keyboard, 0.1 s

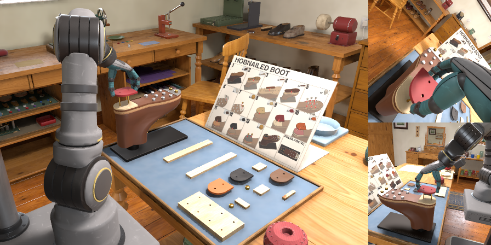R -193 376 1017, 1 100 0, 77 0 64, 61, tips 13 3 105, 18 77 105, 3 77 105. Base. Camera 609, 0 43 90, 100 1 0

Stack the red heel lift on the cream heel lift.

> x15
